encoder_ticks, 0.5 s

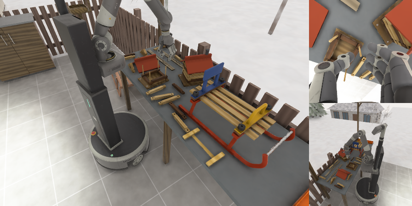R joints 38 21 21 122 -31 44 61, 487 -170 210, 2 -9 -100, 27 -96 9, 30, tips 0 -28 176, 30 26 178, 0 25 178, -30 26 178. Torso joints 791. Base. Camera -408 -986 867, 49 53 -69, 72 -69 -2
2479,2287,2291,3431,1692,2544,2739,30,0,-28,176,30,26,178,0,25,178,-30,26,178,791,0,0,2048

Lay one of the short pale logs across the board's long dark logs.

2462,2368,2335,3291,1607,2587,2569,30,0,-28,176,30,26,178,0,26,178,-30,25,178,791,0,0,2048
